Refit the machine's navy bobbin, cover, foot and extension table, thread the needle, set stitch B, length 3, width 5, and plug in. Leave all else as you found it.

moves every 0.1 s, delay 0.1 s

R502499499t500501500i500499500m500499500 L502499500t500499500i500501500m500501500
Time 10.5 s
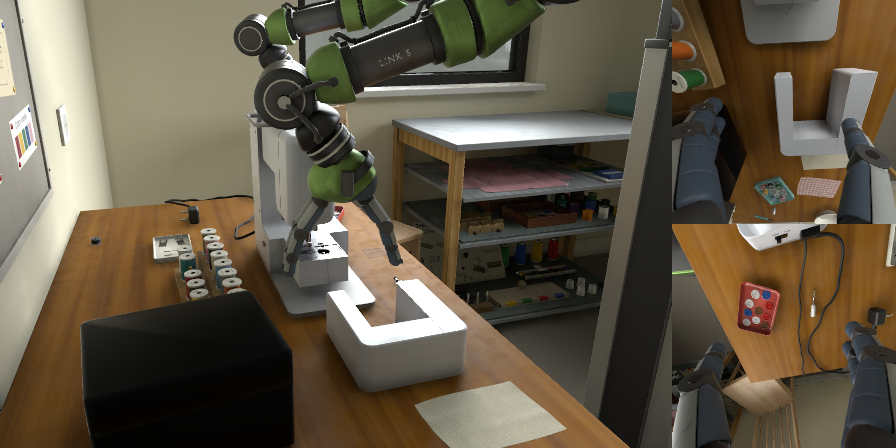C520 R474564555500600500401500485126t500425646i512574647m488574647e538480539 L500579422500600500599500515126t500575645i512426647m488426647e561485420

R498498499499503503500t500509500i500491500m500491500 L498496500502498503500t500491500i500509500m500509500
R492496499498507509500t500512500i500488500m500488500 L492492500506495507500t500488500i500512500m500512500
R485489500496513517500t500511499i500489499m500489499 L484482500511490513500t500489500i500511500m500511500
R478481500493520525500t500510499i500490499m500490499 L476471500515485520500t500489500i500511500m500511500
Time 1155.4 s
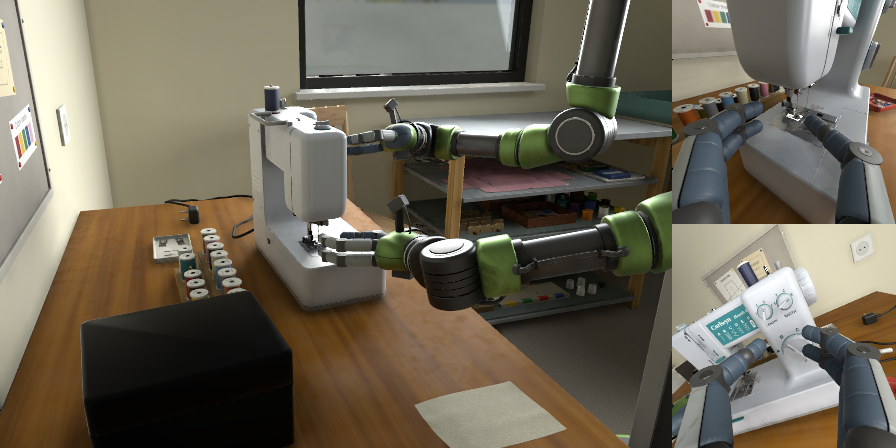C520 R505559526407500463465536586039t500471646i512528647m488528646e616551507 L499586455418509556557508582046t500532645i512469646m488469646e616549399

R501499500501500501500
hold
hold
hold
R499488501t500496500i500504500m500504500 L510495494t500497500i500503500m500503500
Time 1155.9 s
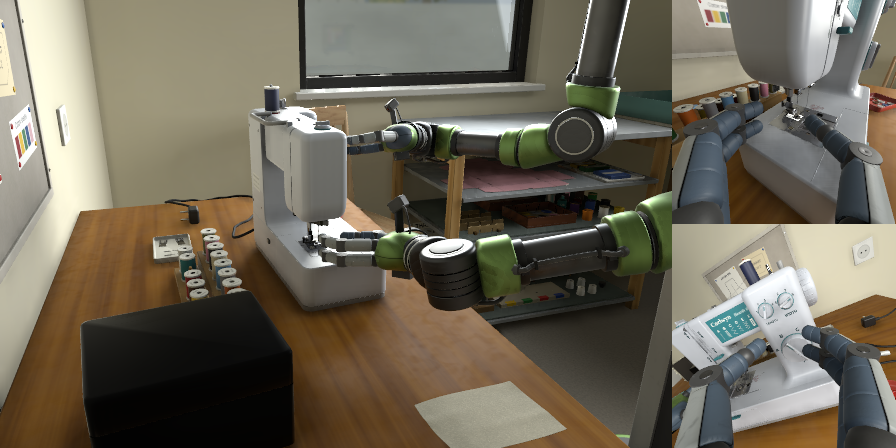C520 R505559526407500462465534587039t500471646i512528647m488528646e616551507 L499586455418509556557508582046t500532645i512469646m488469646e616549399

R497474502t500489500i500511500m500511500 L519490488i500502500m500502500
R496453503501500500500i500510500 L531484482i500502500m500503500
R497436503m500507500 L541478480t500497500i500502500
R499424501 L550470486t500499500i500499500m500499500
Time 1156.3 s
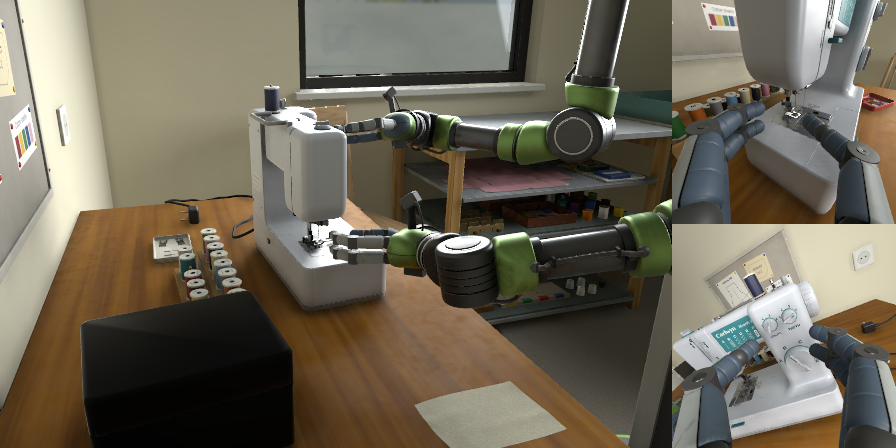C520 R504551527407500462465534587058t500462646i512537647m488537646e616551507 L505583451418509556557509582041t500529645i512471646m488471646e621550398

R502422498 L556463495499501500500i500501500m500501500
R505431496 L560455505t500501500
R507445495499500501500 L563449510m500501500
R506465496 L563444511500500501500
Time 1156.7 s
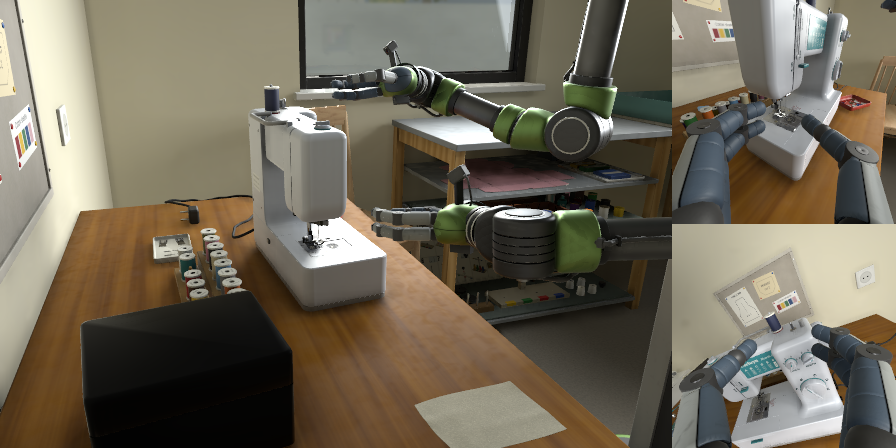C520 R504529526407501462465534587060t500461646i512538647m488538646e615551508 L521572450418510556557509582039t500528645i512472646m488472646e640551396

R504481497 L562442509
L559441507
L554443504501500501500
R501499499500500500500 L545451502502500501500
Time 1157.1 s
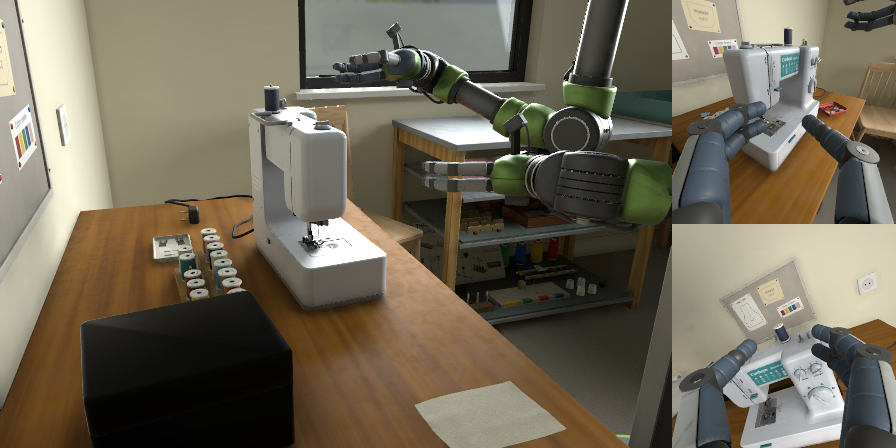C520 R505522526407500462465534587060t500461646i512538647m488538646e614551508 L540554452418510556557510582039t500529645i512472646m488472646e659548393

L534461501
L522475500
L511487500
hold
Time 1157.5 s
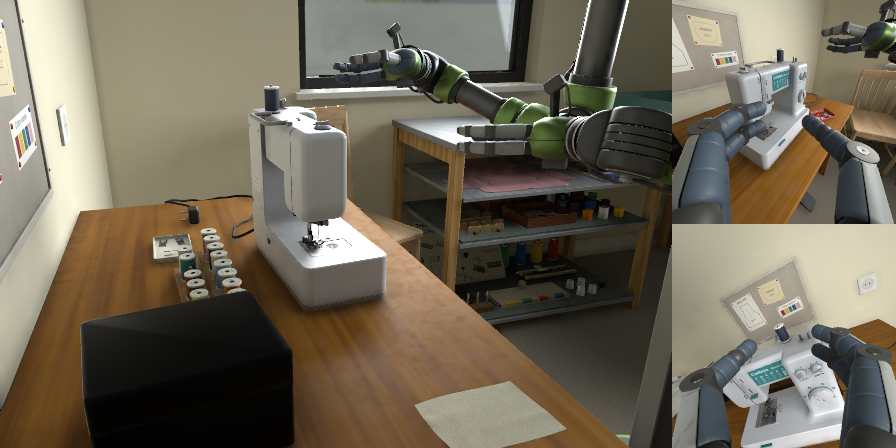C520 R505522525407500462465534587060t500461646i512538647m488538646e614551508 L551543453418509556557509582039t500529645i512472646m488472646e670544389

R501499500
hold
hold
B500499501
B500494503
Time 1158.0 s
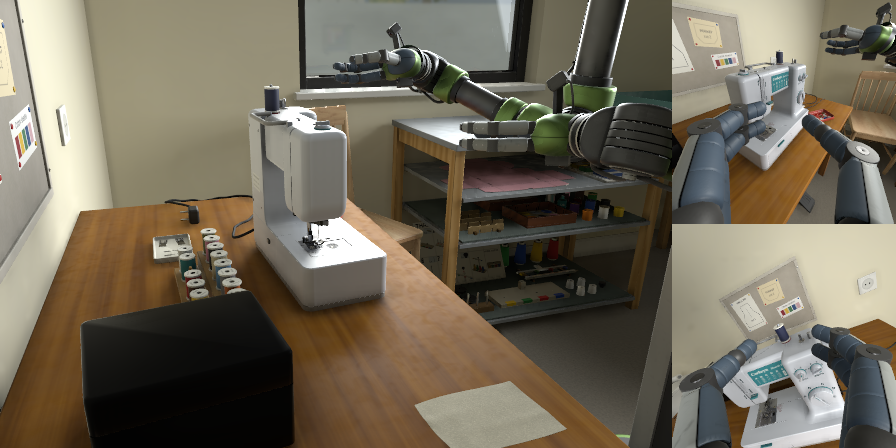C520 R505522525407500462465534587060t500461646i512538647m488538646e614551508 L551542453418509556557509582039t500529645i512472646m488472646e671544389

B500486507
B501478511
B501471514
B501465517
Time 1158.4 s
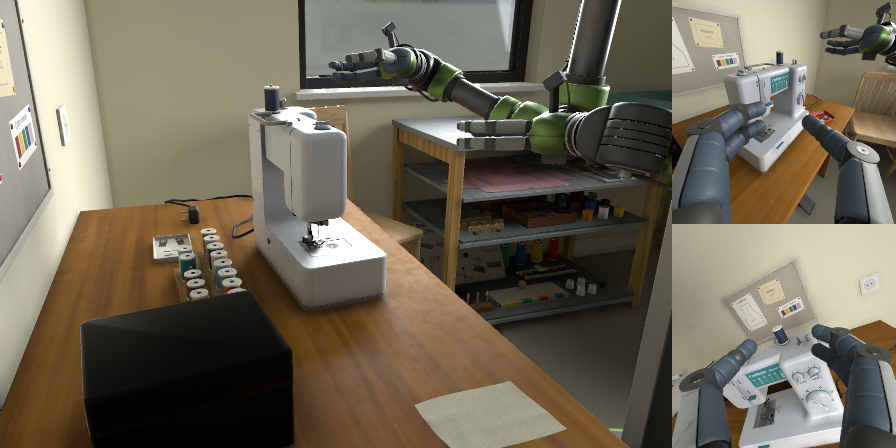C520 R503522528408500460463534586060t500461646i512538647m488538646e613551513 L550542456416508554555508583039t500529645i512472646m488472646e671544395

B501459520
B502453523
B502447525
B503443528
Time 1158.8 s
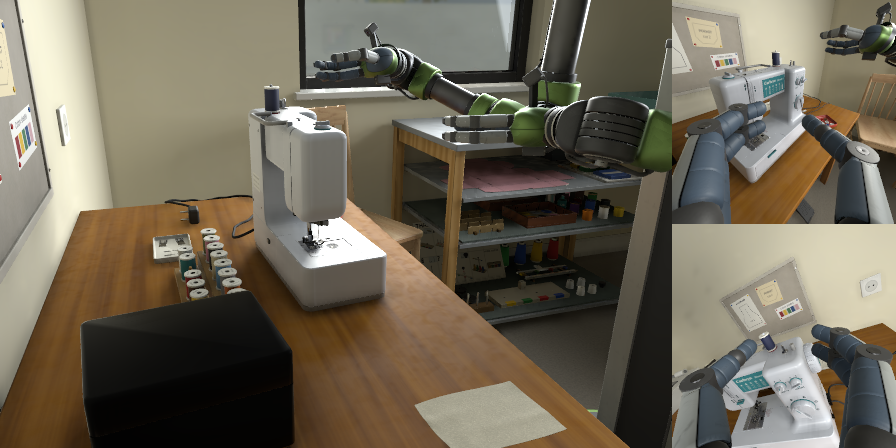C520 R495522537411500455457534584060t500461646i512538647m488538646e606551527 L546542468413509549549508587039t500529645i512472646m488472646e671544413

B503439530
B503436532
B503433533
B503431534
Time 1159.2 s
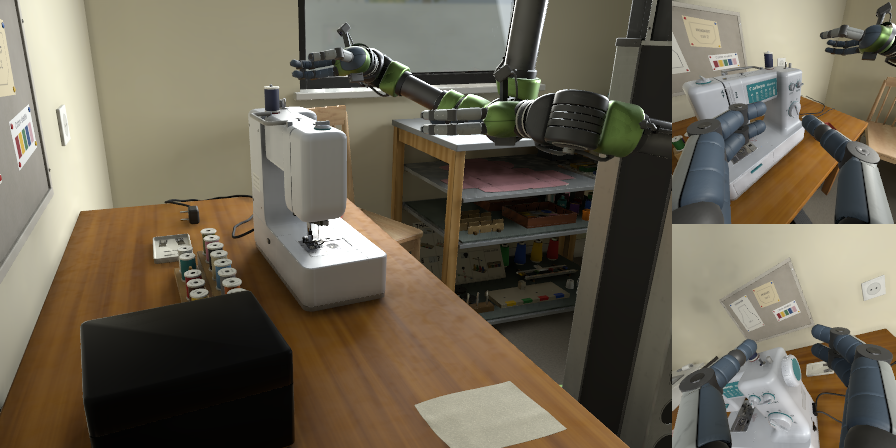C520 R482522549415500447450534580060t500461646i512538647m488538646e594551549 L540542486409509541541509591039t500529645i512472646m488472646e669544440

B503429534
B504429534
B504430534
B504431534
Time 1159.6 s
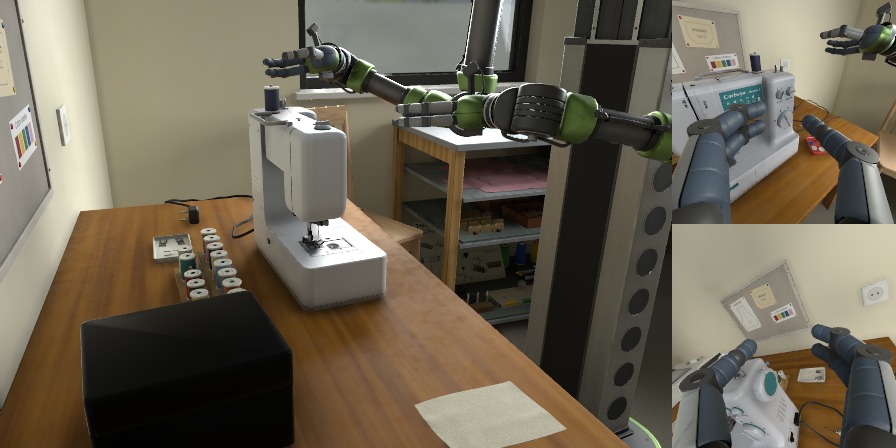C520 R469522560420500440443534575060t500461646i512538647m488538646e578551572 L532542502406509533533509594039t500529645i512472646m488472646e664544472

B503433533
B503435532
B503439530
B503443528
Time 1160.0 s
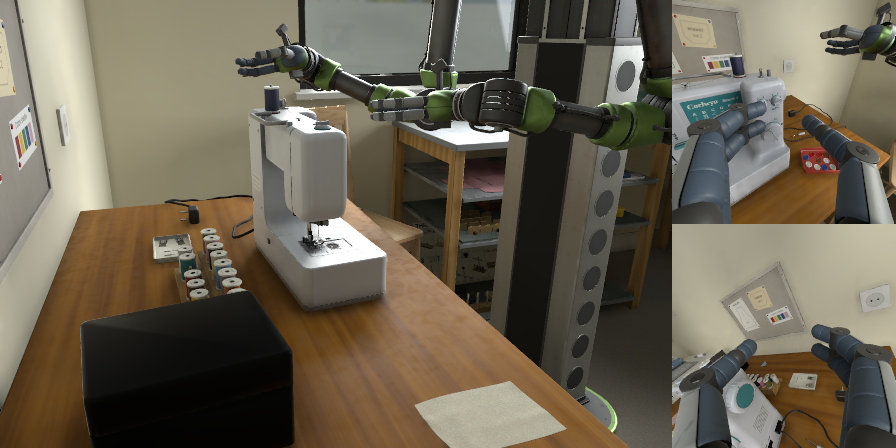C520 R451522571427500431435534568060t500461646i512538647m488538646e560551593 L520542520403509522523509597039t500529645i512472646m488472646e656544502

B502448525
B501453523
B501459520
B501466517
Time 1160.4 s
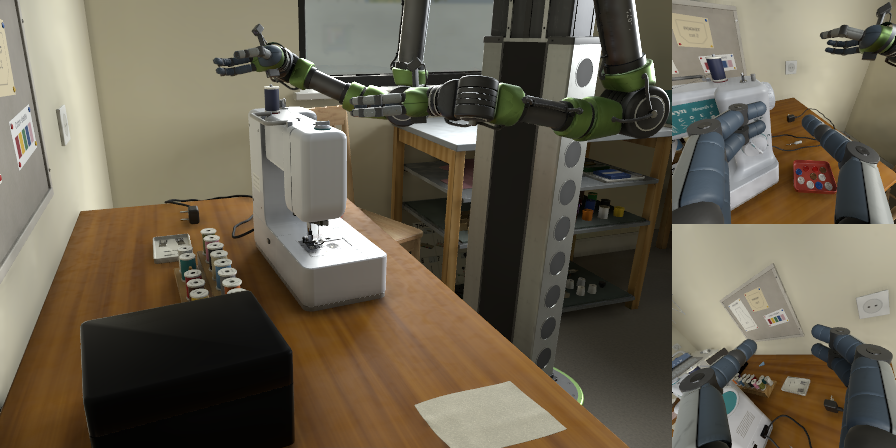C520 R438522578433500426431534563060t500461646i512538647m488538646e545551608 L510542532401509515516509598039t500529645i512472646m488472646e647544524

B501473513
B501479510
B501486507
hold
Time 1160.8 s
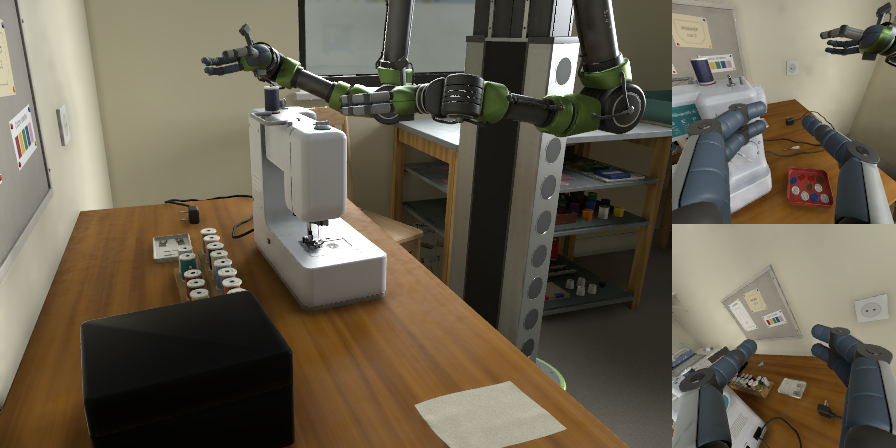C520 R432522581435500424428534561060t500461646i512538647m488538646e537551616 L506542537401509511512509599039t500529645i512472646m488472646e642544537

hold
hold
hold
hold
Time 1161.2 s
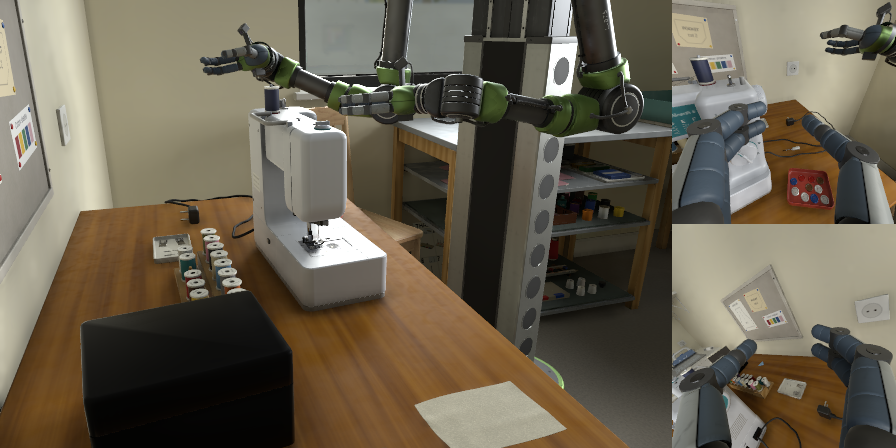C520 R431522580436500423428534561060t500461646i512538647m488538646e535551616 L506542537401509511512508599039t500529645i512472646m488472646e641544538

hold
R500501501 L500501501
R501504500e500505500 L501504500e500505500
R502510500e500511500 L501511500e500511500
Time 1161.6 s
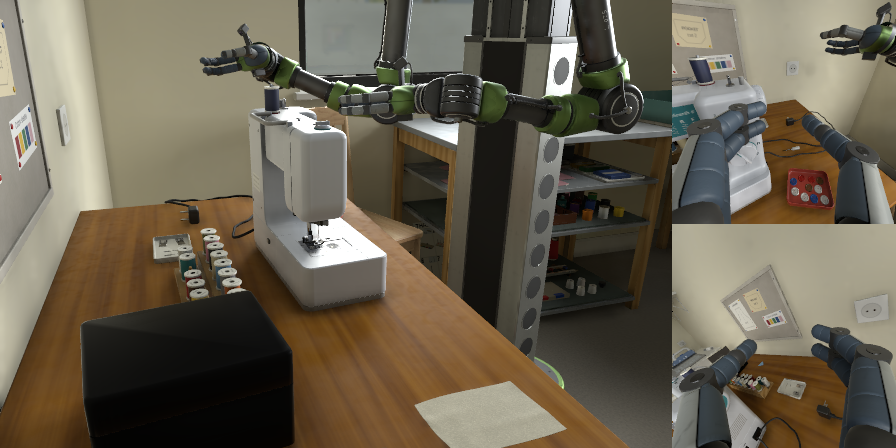C520 R431522581436500423428534561060t500461646i512538647m488538646e535551616 L505542538401509511512509599039t500529645i512472646m488472646e641544538

R502518500e500519500 L502519500e500519500
R501526500e501525500 L501526500e500524500
R501533500e502528500 L501533500e501527500
R501533500e501529500 L501533500e500529500
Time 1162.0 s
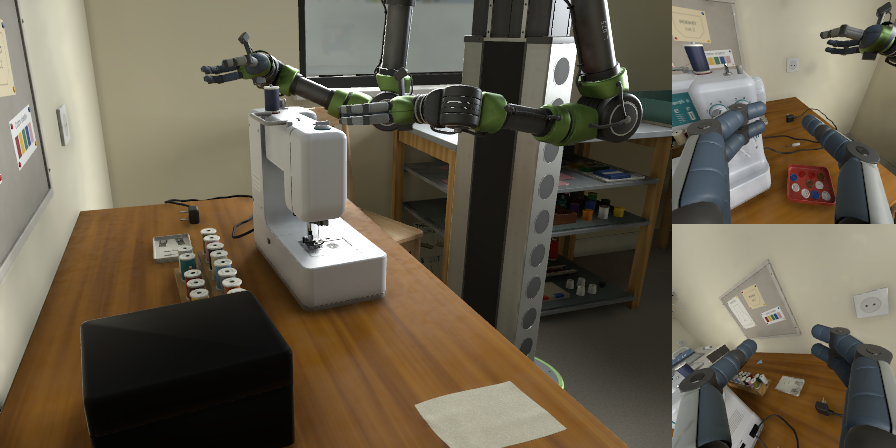C520 R431528581436500423428534561060t500461646i512538647m488538646e535556616 L505548538401509511512509599039t500529645i512472646m488472646e641548538

R501531500e501529500 L501531500e500529500
R501529500e500529500 L501529500e500529500
R501528500e500529500 L501528500e500529500
R501529500e500529500 L501528500e500529500
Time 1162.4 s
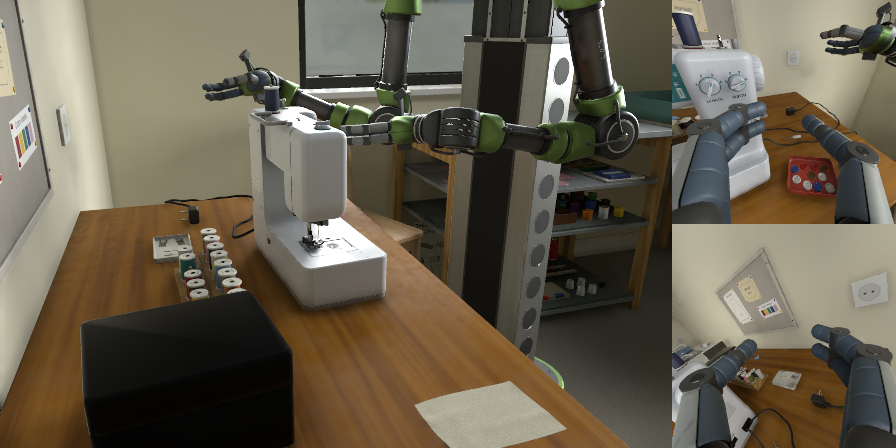C520 R431538581436500423428534561060t500461646i512538647m488538646e536565616 L505558538401509511512509599039t500529645i512472646m488472646e641557538

R501528500e500529500 L501528500e500529500
R501528500e500529500 L501528500e500529500
R501527500e499529500 L501528500e500529500
R501528500e499529500 L501528500e500529500
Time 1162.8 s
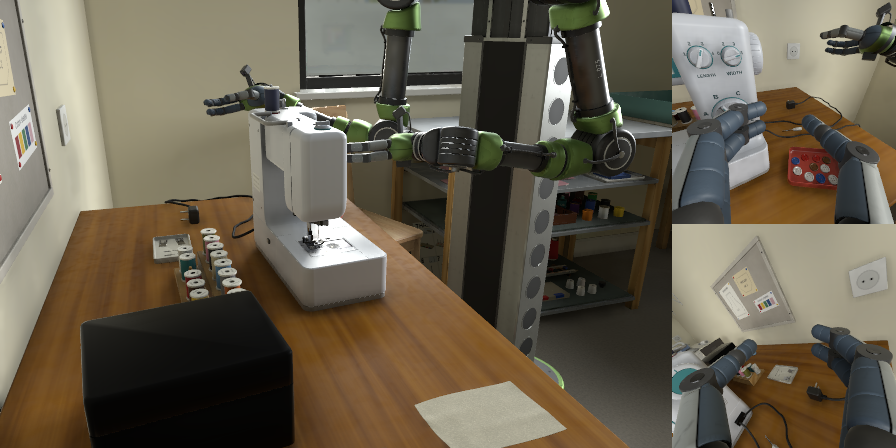C520 R431547581436500423428534561060t500461646i512538647m488538646e536574616 L505567538401509511512509599039t500529645i512472646m488472646e641566538

R501528500e500529500 L501529500e500529500
R501528500e499529500 L500528500e500529500
R501527500e499529500 L500527500e500529500
R501523500e498529500 L500523500e499529500
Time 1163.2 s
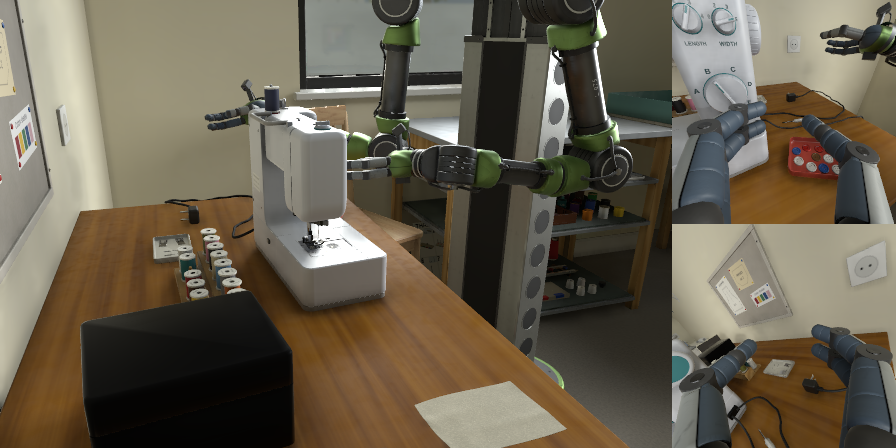C520 R431556581436500423428534561060t500461646i512538647m488538646e536583616 L505576538401509511512509599039t500529645i512472646m488472646e641575538

R500517500e498525500 L501517500e500525500
L501510500
R501504500
hold
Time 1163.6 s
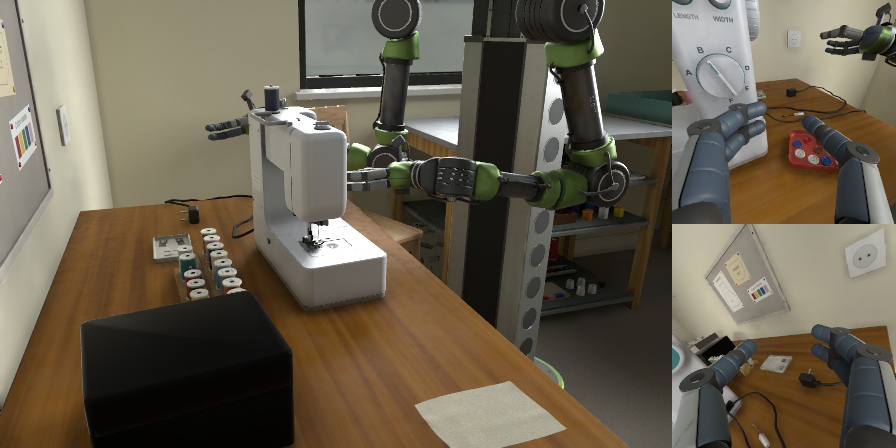C520 R431561581436500423428534561060t500461646i512538647m488538646e535591617 L505581538401509511512509599039t500529645i512472646m488472646e641583538

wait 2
R500502499501500499500
R499508493504501496500
R497518484509502493500
R495532471517504487500
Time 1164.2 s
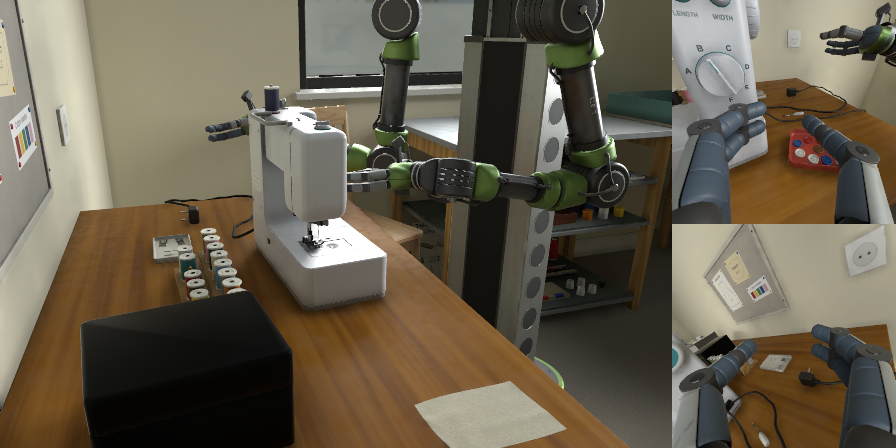C520 R431562580436502424429534561060t500461646i512538647m488538646e535591616 L505582538401509511512509599039t500529645i512472646m488472646e641583538

R493546461525508482500
R494555456532513479500
R495556458535519480500
R497546466535523485500
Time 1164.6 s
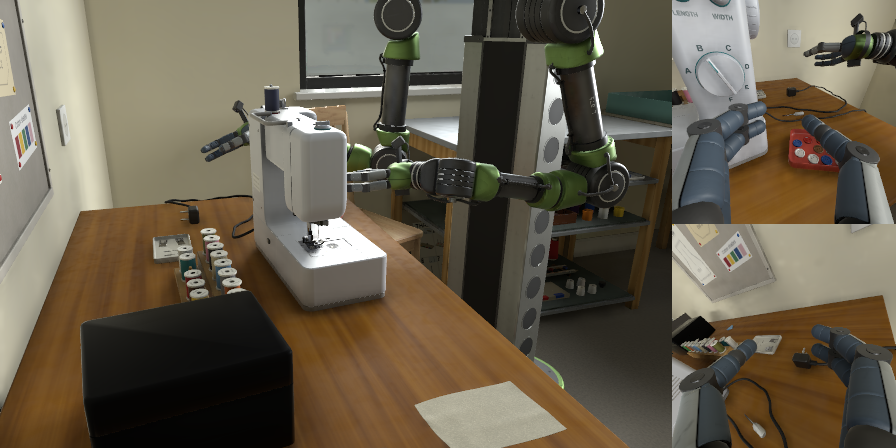C520 R428576570433529431439531573060t500461646i512538647m488538646e537591616 L505582538401509511512509599039t500529645i512472646m488472646e641583538

R498533474531525491500
R500517483524523497500
R501505489517519501500
R501499495510512502500
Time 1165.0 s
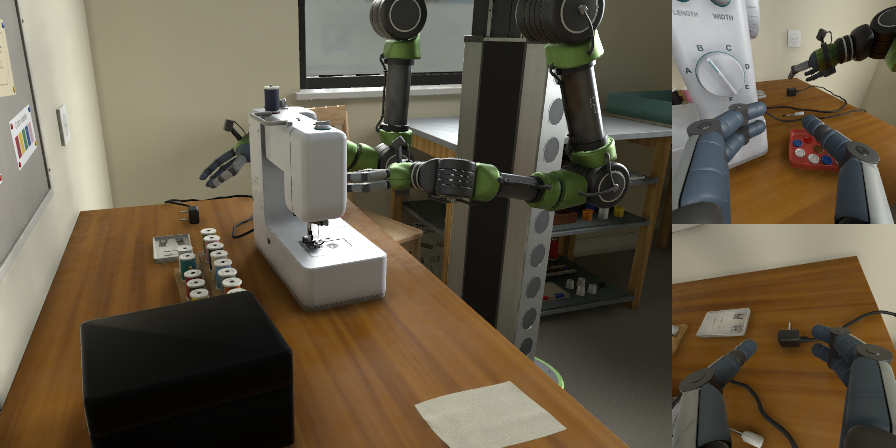C520 R427589561427558464462509592060t500461646i512538647m488538646e539591616 L505582538401509511512509599039t500529645i512472646m488472646e641583538

R500498498505507502500
hold
hold
hold
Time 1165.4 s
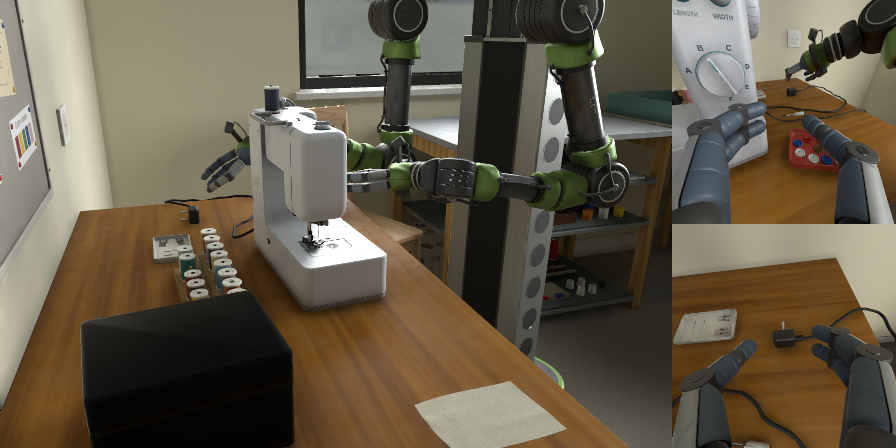C520 R427589560422559478472500596060t500461646i512538647m488538646e539591616 L505582538401509511512509599039t500529645i512472646m488472646e641583538

hold
hold
R498510499500499500500t500503500i500498500m500498500
R494521497t500514498i500490499m500490499
R490532496500499500500t500504499i500497500m500497500
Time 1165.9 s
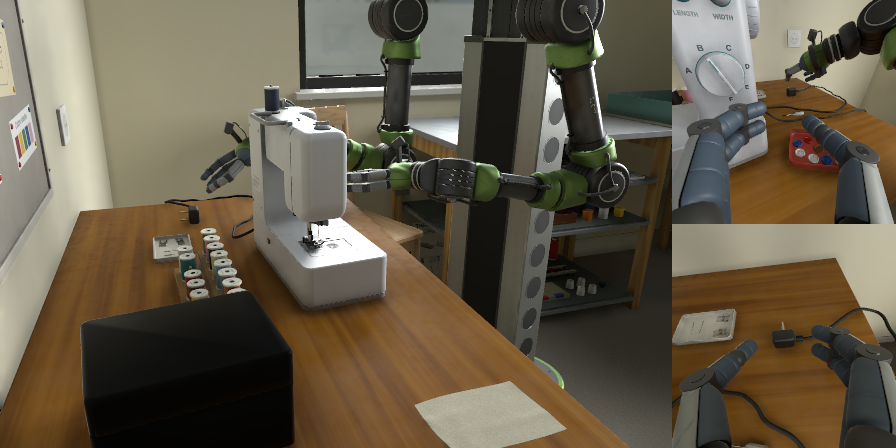C520 R426590559422559478472500596058t500462646i512537647m488537646e539591616 L505582538401509511512509599039t500529645i512472646m488472646e641583538

R487537495500499500500t500515497i500488498m500488498
R485534495t500496501i500502501m500502501
R484527494
R483520495i500505501m500505501
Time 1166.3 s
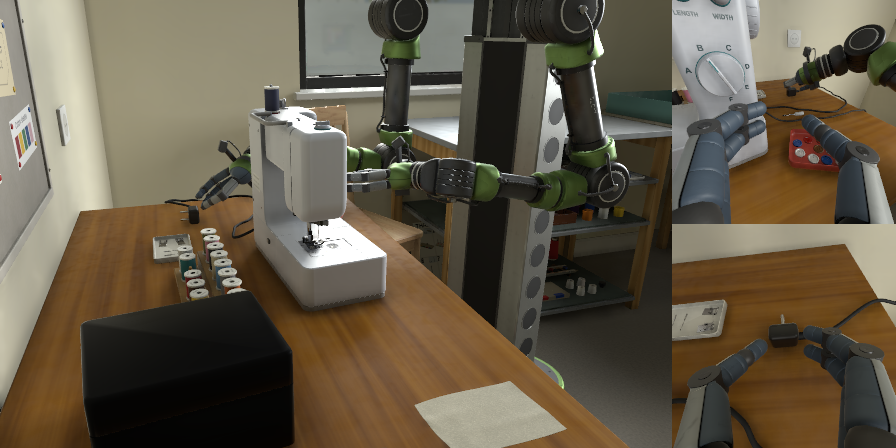C520 R422601558423559477471500596043t500471645i512531646m488531646e539591616 L505582538401509511512509599039t500529645i512472646m488472646e641583538

R484516495t500496500
R488510496
Rt500499500
hold
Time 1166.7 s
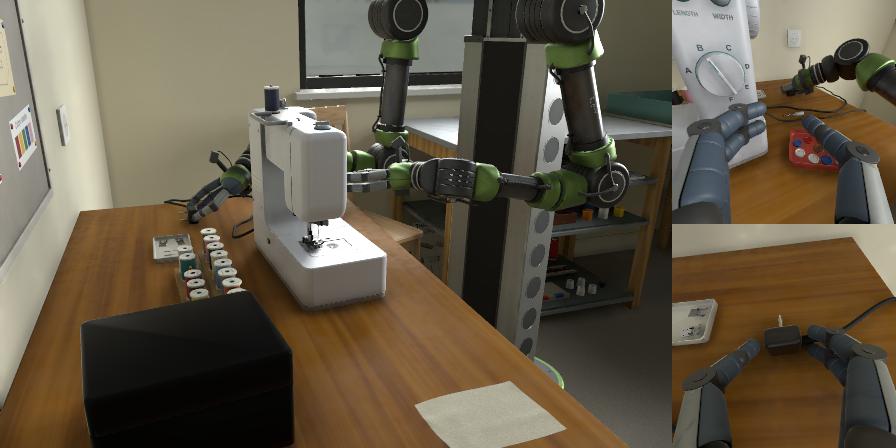C520 R417606556423559477471500596052t500465645i512534647m488534647e535591614 L505582538401509511512509599039t500529645i512472646m488472646e641583538

Rt500504500i500495500m500496500
Rt500512500i500488500m500488500
Rt500512500i500488500m500488500
Rt500505500i500487500m500488500
